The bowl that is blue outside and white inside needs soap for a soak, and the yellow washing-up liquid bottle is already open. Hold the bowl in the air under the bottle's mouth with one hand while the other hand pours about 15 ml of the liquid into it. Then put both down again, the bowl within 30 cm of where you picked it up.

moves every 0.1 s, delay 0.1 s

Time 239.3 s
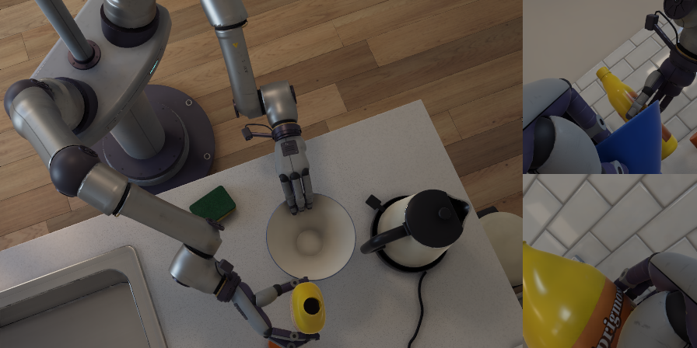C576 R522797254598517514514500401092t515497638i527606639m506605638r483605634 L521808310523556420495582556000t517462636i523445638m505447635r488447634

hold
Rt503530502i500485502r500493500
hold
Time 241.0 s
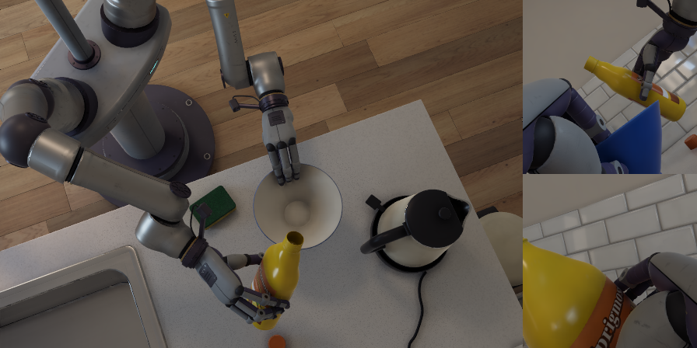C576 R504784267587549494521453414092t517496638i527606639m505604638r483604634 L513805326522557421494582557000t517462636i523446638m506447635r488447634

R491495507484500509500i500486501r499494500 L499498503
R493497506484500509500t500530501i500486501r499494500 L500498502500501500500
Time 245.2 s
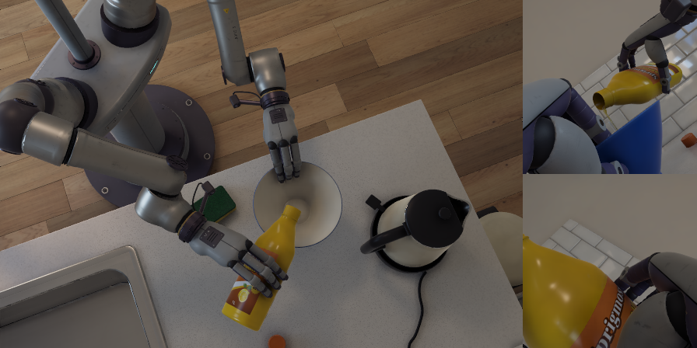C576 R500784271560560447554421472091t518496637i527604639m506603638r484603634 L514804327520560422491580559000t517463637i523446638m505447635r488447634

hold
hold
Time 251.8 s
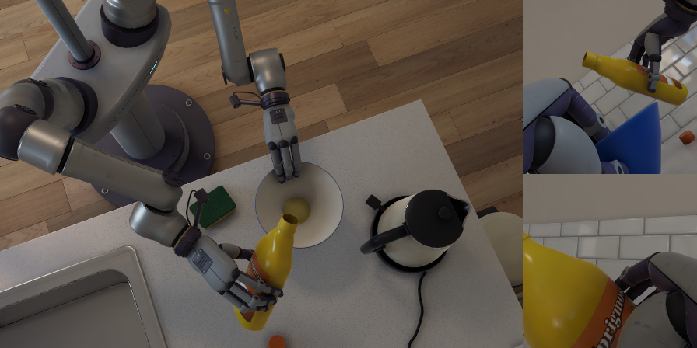C576 R501784269581556484527439425091t518496637i527604639m506604638r484603634 L514806327520561423490579560000t517462636i523444638m506447635r488447634

R508501493515500492500
R510504492515500492500
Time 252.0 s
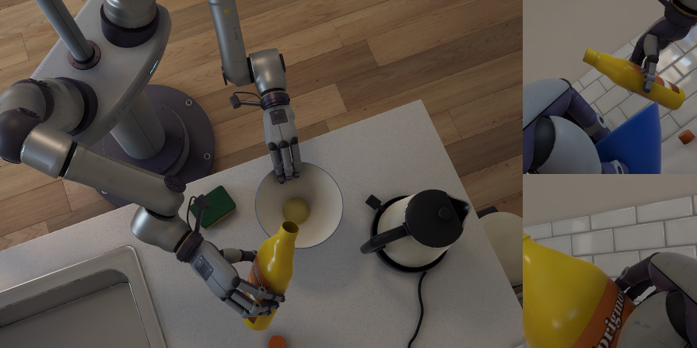C576 R503784268585552491523447418091t518496637i527604639m506604638r484603634 L514806327519561423490579560000t517462636i523444638m506447635r488447634

R511505491515500491500 L499500501
R513507491516500492500 L499501500
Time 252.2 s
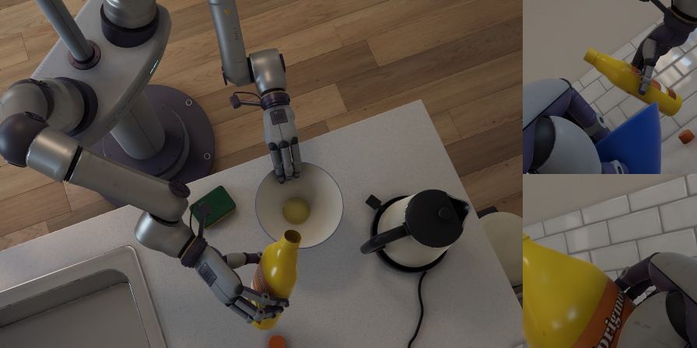C576 R505785266588547496520456413091t518496637i527604639m506604638r484603634 L514806327519561423490579560000t517462636i523444638m505447635r488447634

R514507491516500492500 L499501500498500499500
R516509490515500492500 L500500500497500499500
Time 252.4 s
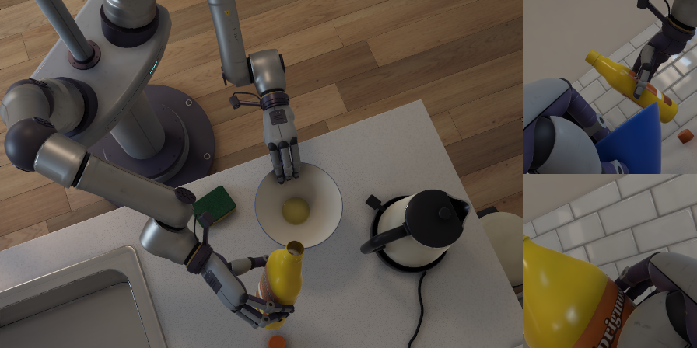C576 R509786264591542502518466408091t517496637i527604639m506604638r484603634 L514807327519561423490579560000t517462636i523444638m505447635r488447634

R517512488515500492500 L500500501497500499500
R519514487516501493500 L499501501497500499500
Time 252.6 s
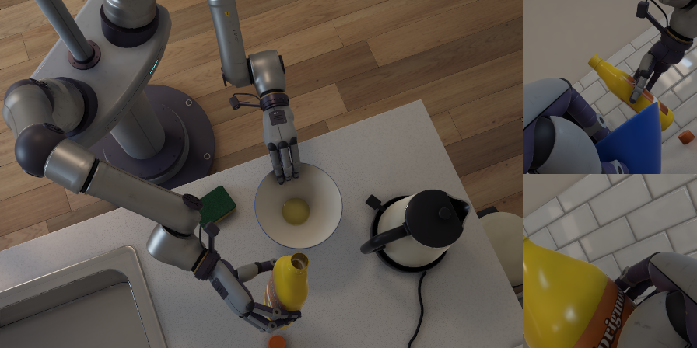C576 R512788262593536507517476404091t517497637i527604639m505604638r483603633 L514807327520560422490580559000t517462636i523444638m506447635r488447634

R519516485516501493500 L498502501497500499500
R518519484515501493500 L499504500497500499500
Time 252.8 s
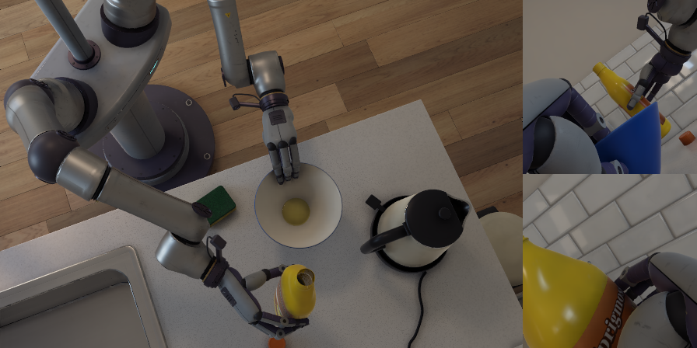C576 R517791259595530511515487402091t516497637i527604639m505604638r483604633 L513808327520558421491581558000t517462636i523444638m506447635r488447634

R512527486510501495500 L500513500
R506533490505501498500 L500522500
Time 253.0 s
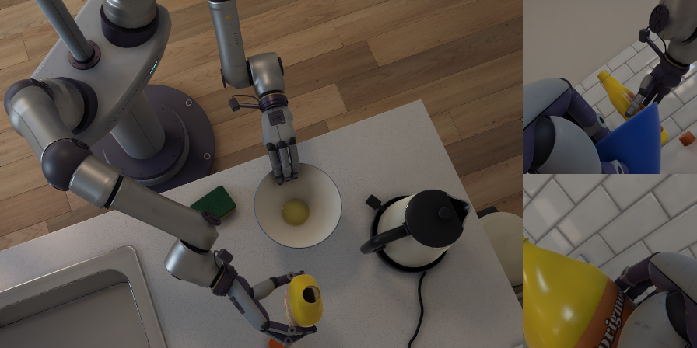C576 R521796256596524513514497401091t516497637i527604639m505604638r483604633 L513809327520557421491582557000t517462636i523444638m505447635r488447634

R502530495 L500524501
R500522498 L500520501
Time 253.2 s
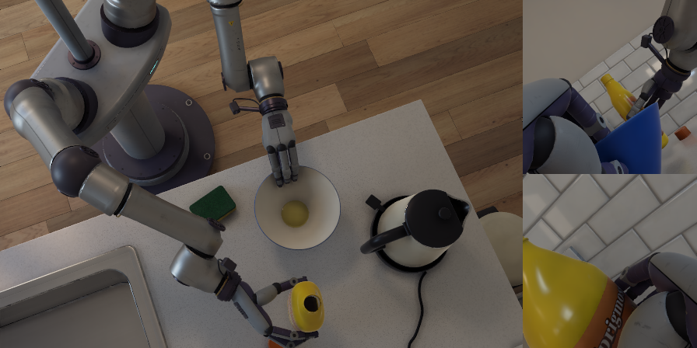C576 R522804254596524513514499401091t516497637i527605639m505604638r483604633 L513815327520558421491582557000t517462636i523444638m505447635r488447634

R499512500 L499512500
R499507500 L499507500
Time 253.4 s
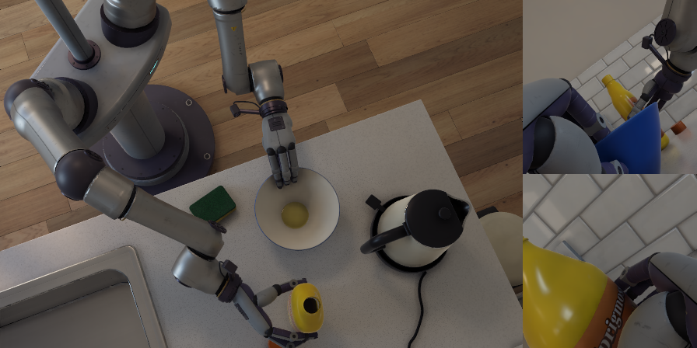C576 R522808254596523513514499401091t516497637i527605639m506604638r483604633 L513819327520557421491582557000t517462636i523444638m505447635r488447633

R499502500500500500500
hold
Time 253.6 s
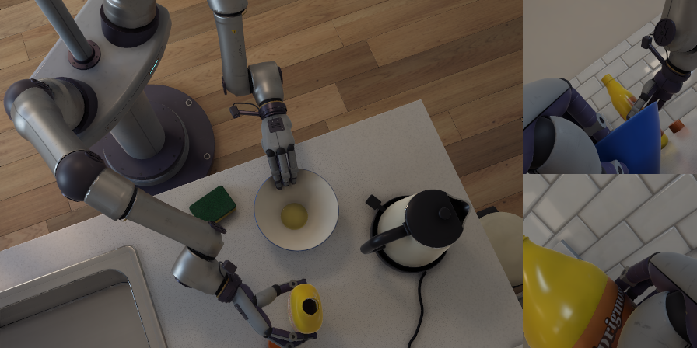C576 R521808254596523513514499401091t517497637i527605639m505604638r483604633 L513820327520557421491582557000t517462636i523444638m505447635r488447634

hold
R501501501500500500500
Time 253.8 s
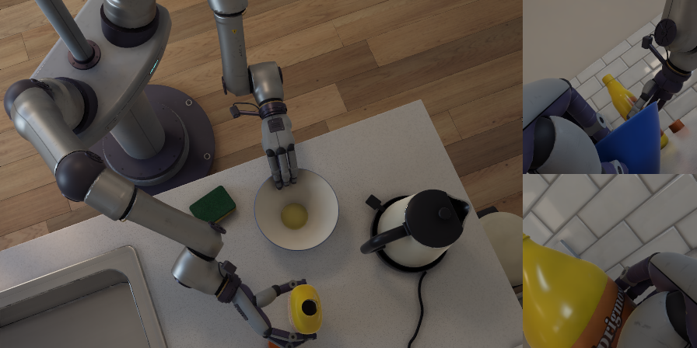C576 R521808254596523513514499401091t517497637i527605639m506604638r483604633 L513820327520557421491582557000t517462636i523444638m506447635r488447634

hold
R500502501t500530500i499486501m500492500r500496500 L500501500500500500500t500483494i499508497m500502499r500503498
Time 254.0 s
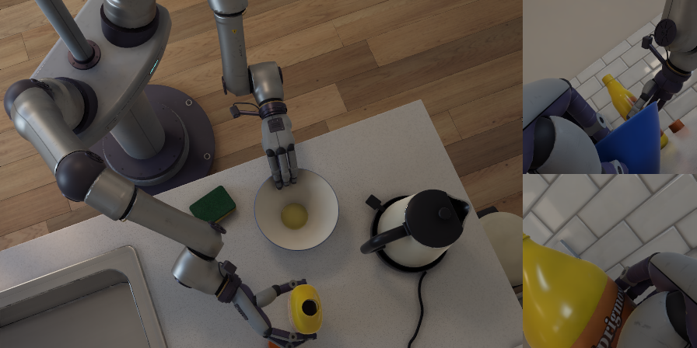C576 R522809254596523513514499401091t518497637i527605639m506604638r483604633 L513820327520557421491582557000t517462636i523444638m506447635r488447634

R500502500t498510501i500500499m500504498r499508498 Lt500498500i500501500m500501500r500501500
R500502500t503487496i501512495m500517495r499515496 L500501500t500501500i500499500m500499500r500499500
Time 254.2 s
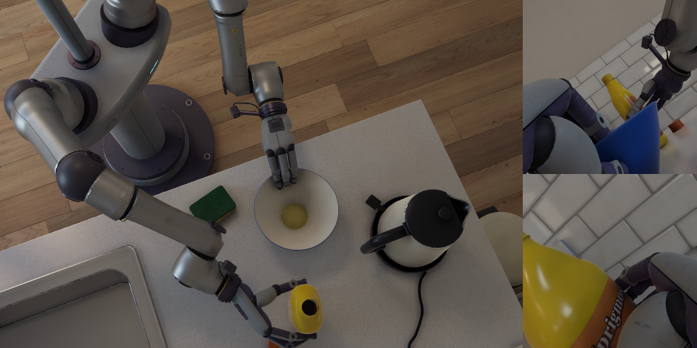C576 R521809254597523513514499401091t518498637i527606638m506605638r483604633 L513820327520558421491582557000t517462636i523444638m505446635r488447634

R499502500t500478491i502518492m500523492r498521493 Lt500502500i500499500m500498500r500498500
Rt500475490i502517493m500521493r498519493 L500501501i500495501m500497500r500498500
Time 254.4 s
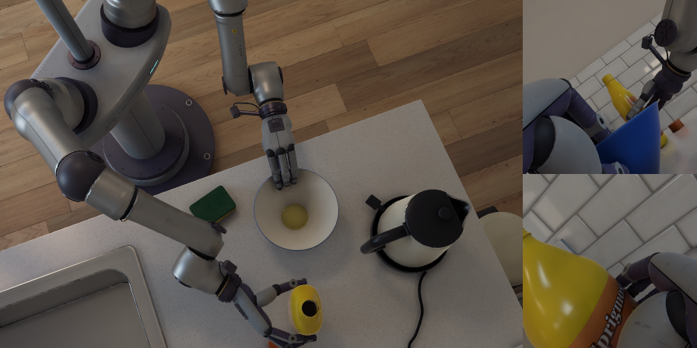C576 R522809254596523513514499401103t519494636i528612636m506615635r482614631 L513820327520557421491582557004t517464637i523442639m505446636r488446634

R498499499t496484493i501514494m500511496 L500500502t500502500i500497500m500497500r500497500
R497499499t498494497i501507497 L499498503t500507500i501490498m500489501r499489500
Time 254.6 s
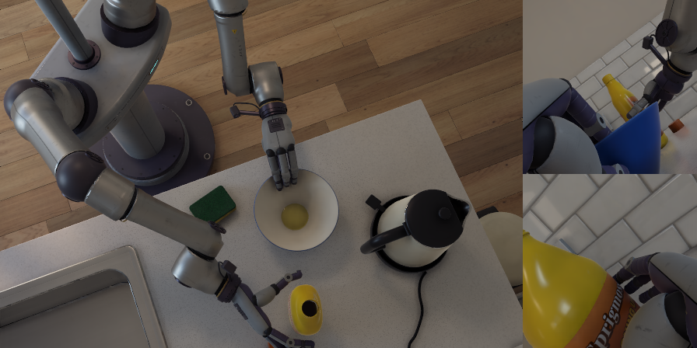C576 R521809254596523513514499401106t519476629i529624631m505628630r481627626 L513820327520557421491582557006t517464636i523439640m505444636r488444634

R494498499 L498496504t500512500i501488496m500487501r498478499
R489498499 L497492507t500515500i502480498m500484501r498478499
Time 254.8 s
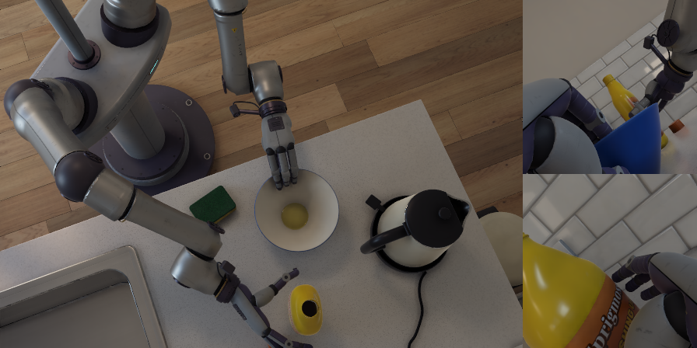C576 R520809254596523513514499401106t517473628i530629629m505630629r481629625 L513819328520557421491582557015t517468637i524435639m505438636r487438634

R481496497 L496486512t499517500i502481500m500483501r498481500
R474494496i500499500 L495481517t499512500i501486501m500485501r499488500
